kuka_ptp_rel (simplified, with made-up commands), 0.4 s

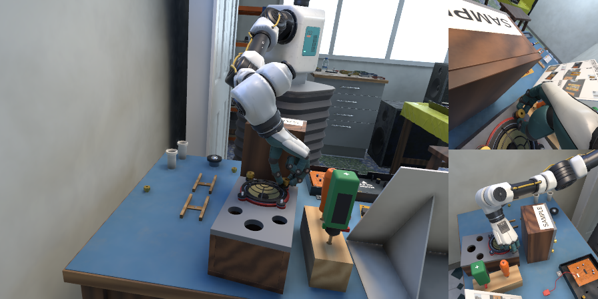R joints 41 47 54 72 -98 -80, 470 -523 138, 0 0 -100, 48 88 0, 14, tips 11 34 123, 25 63 125, 6 64 125, -10 43 56, -22 41 51. Torso joints 391. Base. Camera 892 -1044 456, -73 58 -36, 60 80 7

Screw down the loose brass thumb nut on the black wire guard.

PTP_REL {A1 -0.68, A2 0.18, A3 0.84, A4 0.50, A5 0.30, A6 0.64}
GRIP(10.3)
SET_thumb({thumb_x 5.5, thumb_y 5.3, thumb_z 0.7})
SET_index({index_x -0.8, index_y -1.4, index_z 0.1})
SET_middle({middle_x 0.0, middle_y -4.4, middle_z 0.2})
SET_ring({ring_x 0.1, ring_y -3.0, ring_z 10.3})
SET_little({little_x 0.4, little_y -1.2, little_z 7.4})
